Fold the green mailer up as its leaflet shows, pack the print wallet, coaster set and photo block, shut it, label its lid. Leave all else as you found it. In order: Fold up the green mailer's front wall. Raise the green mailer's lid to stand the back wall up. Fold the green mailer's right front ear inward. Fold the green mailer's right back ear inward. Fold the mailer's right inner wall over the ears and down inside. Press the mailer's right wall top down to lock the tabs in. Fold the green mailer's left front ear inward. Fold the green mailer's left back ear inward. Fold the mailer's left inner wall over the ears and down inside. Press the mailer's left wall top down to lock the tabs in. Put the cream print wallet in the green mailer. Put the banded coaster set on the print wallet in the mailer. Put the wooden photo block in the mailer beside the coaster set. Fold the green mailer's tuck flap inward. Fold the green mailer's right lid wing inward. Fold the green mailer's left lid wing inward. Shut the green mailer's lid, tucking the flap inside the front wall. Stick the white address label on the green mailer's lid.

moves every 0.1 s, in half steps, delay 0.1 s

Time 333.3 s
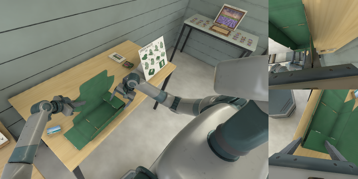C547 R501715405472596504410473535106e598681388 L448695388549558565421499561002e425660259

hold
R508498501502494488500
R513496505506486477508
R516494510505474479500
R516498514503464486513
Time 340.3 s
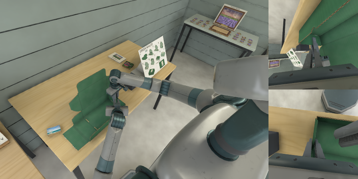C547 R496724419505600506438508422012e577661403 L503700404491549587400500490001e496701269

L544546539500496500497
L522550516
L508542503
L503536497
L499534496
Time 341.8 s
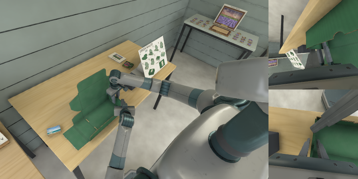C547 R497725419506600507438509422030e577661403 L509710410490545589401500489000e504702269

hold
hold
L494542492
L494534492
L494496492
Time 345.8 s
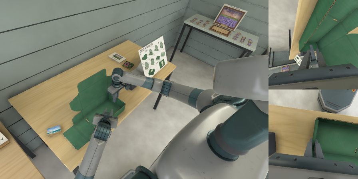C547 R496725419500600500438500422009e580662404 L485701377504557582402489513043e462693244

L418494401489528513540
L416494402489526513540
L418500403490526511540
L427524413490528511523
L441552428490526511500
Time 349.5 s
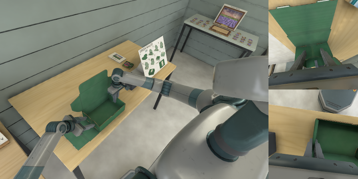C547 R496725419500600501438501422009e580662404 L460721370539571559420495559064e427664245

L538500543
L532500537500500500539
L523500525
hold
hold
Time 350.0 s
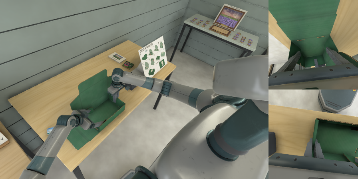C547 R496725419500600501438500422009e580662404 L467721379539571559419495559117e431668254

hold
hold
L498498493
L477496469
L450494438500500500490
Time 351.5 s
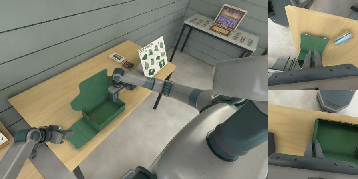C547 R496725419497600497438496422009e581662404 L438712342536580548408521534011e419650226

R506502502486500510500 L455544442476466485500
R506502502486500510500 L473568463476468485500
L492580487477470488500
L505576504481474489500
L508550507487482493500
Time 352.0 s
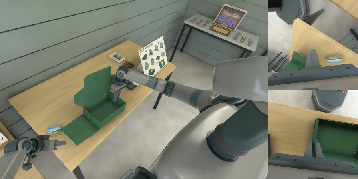C547 R497725420490599488439484423009e586663404 L430724332534584542407536505000e419648220

hold
L502504501
hold
hold
L515498516
L529498532
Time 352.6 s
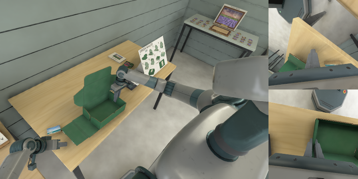C547 R497725420490599488438484423009e586663404 L431729333534585541407538498000e420652223

L540498542
L540494544500498500500
R501502496506500494500 L538474541497490497500
R499504496513500488500 L533454537492480493500
R496504492519500483500 L532442537488472487500
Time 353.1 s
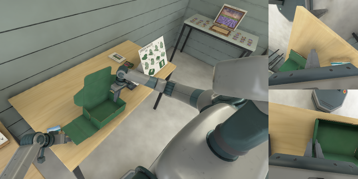C547 R497725419490599489438485423009e585663404 L438728341533585541408538496000e421655230

R497504490516500485500 L532444537487466483500
R496502492510500489500 L533446539486462480500
L533448537486460480500
R501502496 L533450537483460481500
L535454540483462481500e498500548
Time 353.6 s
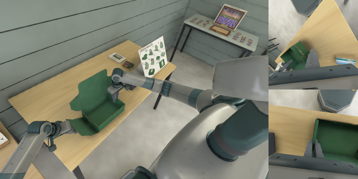C547 R496725419500600500437500423009e580662403 L445716350533585541418548468000e420655237

L538460543483462481500
L537466545485462482500
L540474548487464483500
L542478549490470486500
L541476546494482492500
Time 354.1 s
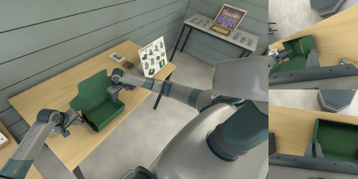C547 R496725418500600500436500423009e580662403 L452708359533585541440552440000e421656247

L537474541498492495514
L525484530
L517502519500500500531
L513520511
L513530511502500501532
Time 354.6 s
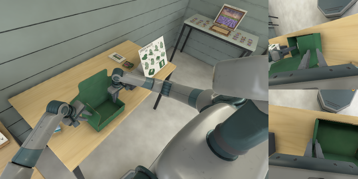C547 R496725419499600500437499422009e580662404 L459705368533585541447553434043e423658257

L516536514
L520536522500500500505
L523536525497500503500
L522536523492500506491
L515538516485500512500
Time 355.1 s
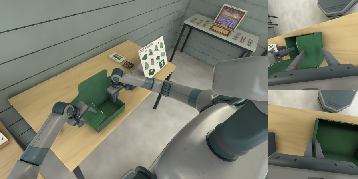C547 R496725419500600501437500422009e580662403 L462712372533585541447552433079e426662261

L508540507479500518490
R501502498500500500500 L503540499475500523500
L499540496473500522491
L494532492470500523500
L495528490468500525490
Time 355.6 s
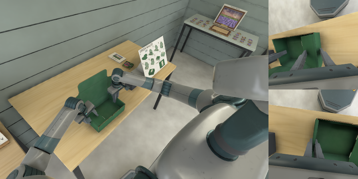C547 R496725419500600501437500422009e580662403 L464720373521594527441534427059e430662273

L492522487467500527488
R499502496 L490520486467500528490
L487508483467500528486e523472578
L487494483467500527461
L488488485476500521500
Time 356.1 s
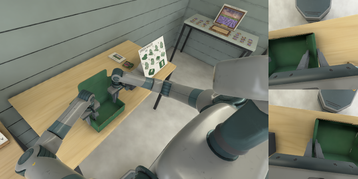C547 R496725418500600501437500422009e580662403 L462725371502600502437502422033e434658289

L490492486482500515500
L491498484
L490502486491500507500
L493508489494500504500
L498510495497500503500
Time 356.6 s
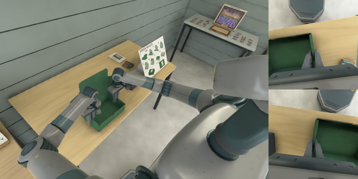C547 R496725419499600500437499422009e580662404 L460723369495600494437493422010e434655293

hold
hold
hold
R501502496500498500523 L499504496492498506509
hold
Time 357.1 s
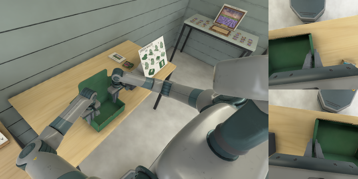C547 R496725419500600500437500422009e580662403 L460724369497600496437495422009e434655291

hold
L501498498497500503509
R501490498
R499456497 L501498496499500502509
R498418495502500501500
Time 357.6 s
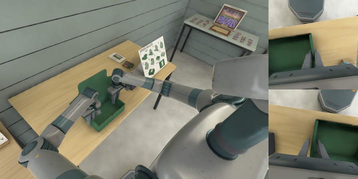C547 R496725418500600500438500422032e580662403 L460725369495600493438492422012e435655293

R496402492507500509500
R496410486515500518500
R491432471522502527500
R484450454525502532497e541516498
R477472439527500533500
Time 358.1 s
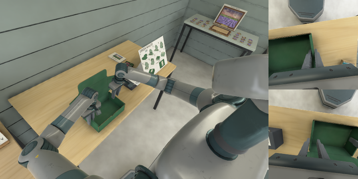C547 R494707415487599511437500422032e585659407 L460725369495600493438492422012e435655293

R473486433528500533496
R472496429528500533500
R470498428528500535500
R471498426526498535500
R473498427526500535497
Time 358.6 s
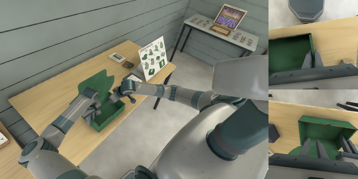C547 R488704400463587531437501423028e592668401 L460725368495600494438492422012e435656293

R472496429528500535500
R472498429528500533497
R472496429528500533500
R470496428528500535497e507548439
R472496429528500535500e508546437
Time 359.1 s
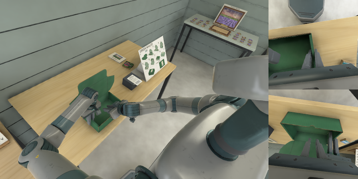C547 R482704384442566547437500423019e595680389 L460725368495600494438492422012e435656293

R471496426527500533497e502544435
R467498414521500524500e480544431
R463498408512500515497
R456506427506500506500
R457516455501500503497
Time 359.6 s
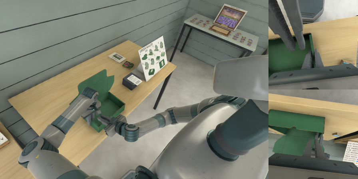C547 R474704366431546556436500423013e592691373 L460725368495600494438492422012e435655293

R471526481
R487532493500498500497
R499532497e504500501
R503532499500500500497e506500502
R503528499500500500500
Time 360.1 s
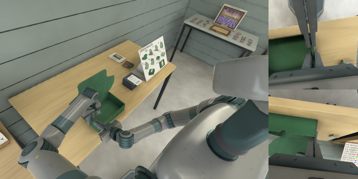C547 R469709363431545557437500423000e588693367 L460725368495600494438492422013e435655293

R503534497
L502498501498500499500
L502498501498500499517
hold
hold
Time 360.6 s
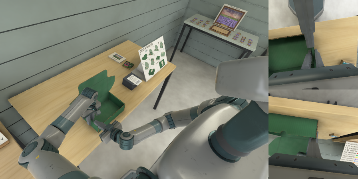C547 R469710362429541558437499423000e589693367 L460725368495600494438492422029e435655293

hold
hold
R505536498
R505538498
hold
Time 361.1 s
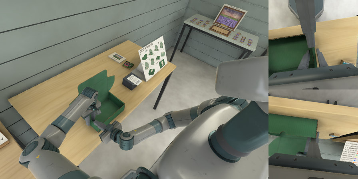C547 R469710362429541558437499423000e589693367 L460725368495600493438491422030e435655293

R505538498
hold
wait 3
L496500499
hold
hold
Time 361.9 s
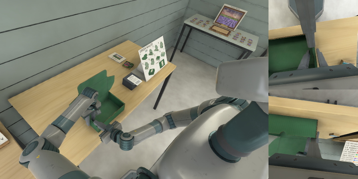C547 R469710362429540558437499423000e589694367 L460725368495600493438491422030e435655293

hold
R505494498
R509454499492500487500e475488517
R521442507484500479500e473480529
R538448513478500473500e477476536 L501490498
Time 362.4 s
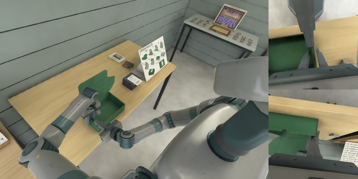C547 R470706363431545556437500423000e588693367 L459725369495600493438491422030e435655293

R554472515472500465500e485476535 L503454497
R558482516471500462500e484476534 L501416496
R559484519469500461500e482474534 L491392488
R557486520469500461521e480476533 L477400470e451434489
R557486520468500463500e478476532 L454432443e439440457
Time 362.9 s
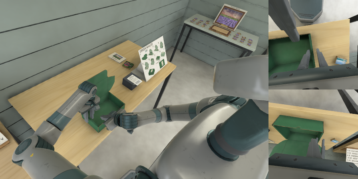C547 R481700367446572543437500422003e584688375 L458711367495600494438492422030e432651293

R556486522471500462527 L433466421
R555486524471500462500e476468538 L420490408501506498500
R552484527471500462523e478438573 L412500413501514498519
R550486533471500462500e486414599 L399508437501522496500
R549486541471500462524e493404604 L389514465503528497530
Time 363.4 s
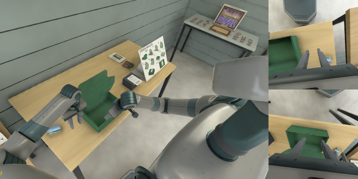C547 R492697372470592524438500422069e579681384 L442705350495600495433493426049e418642276

R546486544469502461500e496410588 L381518488504530495500
R542486544470502466506e497420569 L381518500504532495519
R528488529479502476500e499448544 L384516516504530495500
L394516530503530497516
R506496500497500497500 L422530529505526498500
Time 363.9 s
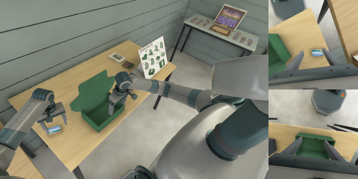C547 R501695381494600505437500422100e578663402 L415709349499600498418498443101e413637265

L452544521504522499500
L481538510502514501500
hold
L502502501
hold
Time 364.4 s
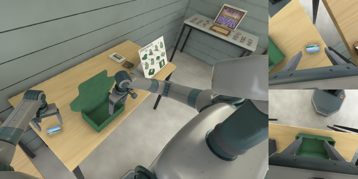C547 R501695381495600505437500422100e578662403 L406716353500600499411500454103e415638269

hold
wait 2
R504500501 L504498499
hold
L504496499
hold
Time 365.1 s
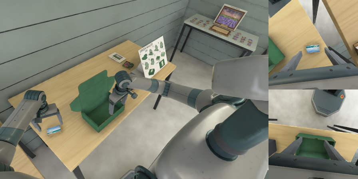C547 R501695381495600505437500422100e578662403 L406716353500600499411500454103e415638269

hold
L503498499
hold
R495500496502494507500e507492509
R481504487506486519500e522478523
R469506480508478531473e533466533
R463506474511474536500e537466532
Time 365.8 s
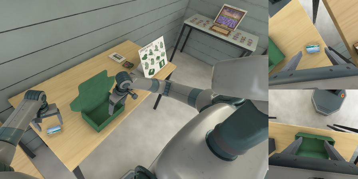C547 R499695380490599506440499420100e580660405 L406716353500600499411500454103e415638269

R463506474510472538460e538484518
R461508471510472538474e541506504
R461508473510474538460 L503498499
R461508473510474538500
R461506473510474538481
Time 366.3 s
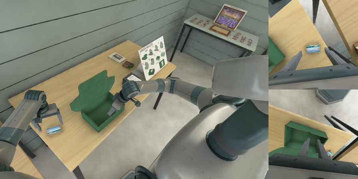C547 R490697375462592509459492409019e588658408 L407716353500600499411500454103e415638269

R461508473510472538500
R460508475510472538500
R461508473510472538500
R462508476512474538500
R463508474512474538500
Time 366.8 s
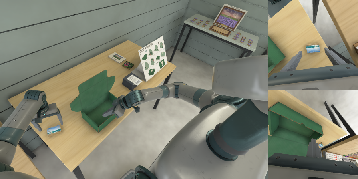C547 R481700369436577504482490402000e598664405 L407716353500600499411500454103e415638269

R461508473512474538500
R461508473510474538500
R464516477509476535500
R470530483507480528500
R481538487506486519500
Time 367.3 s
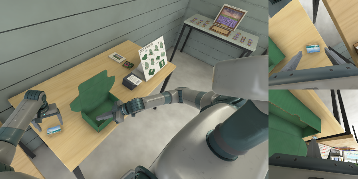C547 R472702363417556495504497400000e606670400 L407716353500600499411500454103e415638269

R492536493
R499534496501498504500
R501534498
R502534501
R502532501
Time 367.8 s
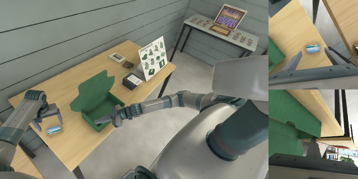C547 R469710361413548491511500401000e608674396 L407716353500600499411500454103e415638269

R504536499
hold
hold
hold
hold
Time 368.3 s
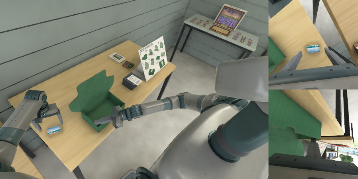C547 R469711361411545490511500401000e609676394 L407715353500600499411500454103e415638269

hold
R504504501e488486517 L497526508500504500500
R506474502e486474527 L495552513500506500500
R515442501e492464535 L496568511
R524416504499502496500 L498562506
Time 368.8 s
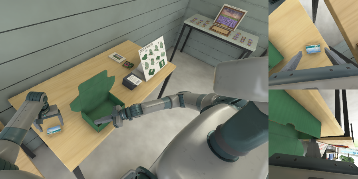C547 R469709362413548491510499401000e609674396 L406722354500600499410500456103e416640271

R552428521496508488500 L503550499502502501500
R575452539492518480515 L505538498
R588472557489524473500 L503522497
R591482560487526472518 L501510498502500501460
R590482564487526470500e542442536
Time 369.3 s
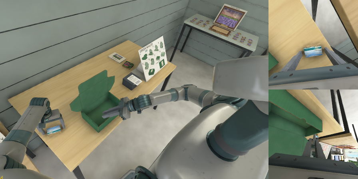C547 R483696370419558497499494400029e615665403 L406731355500600500410500457103e419645273

R590484562487526470530e541440534
R590482562487528470500e539438533
R588484557489526473500
R562488539492518480500
hold
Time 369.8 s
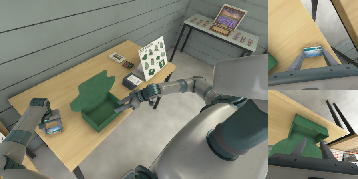C547 R503693383434575506477487404060e625652410 L406732355500600500410500457074e419645272

hold
hold
hold
hold
hold
R520494516495510490500 L501470498
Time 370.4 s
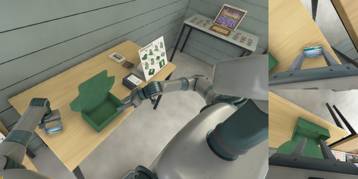C547 R504692385436576507474487404060e626650411 L406732355500600500410500457074e419645272

R540490531490520480516 L502442494
R553486542487526472500 L506426477500508500500
R555488541487526470518 L514430454498518499500
R555486543487528470500 L516442436498530499500e472468441
R555486543487528470516 L519454428498536499500e474470436
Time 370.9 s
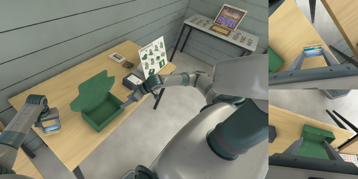C547 R515690394453588509455485412093e626643415 L408718348500600500406500466074e414639264

R555486543487528470500 L519464424498538499500e477474432
R555486543487526470516 L521470423499538497500e482476432
R556488545487526470500 L521470423499540497500
R557488544487526470503 L521470423501540498500
R557486544487528470500 L521470423500540500500
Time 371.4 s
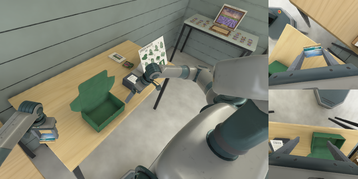C547 R526688403474596508436489424128e625637418 L411712333500600500400500493074e410634250

R555486543487528470500 L520470424498538499500
R555486543487528470500 L520468424498540499500
R551488541487526470500 L519470428498536499500
R537490528 L514480450500526500500
R519494513497508490500 L507490475
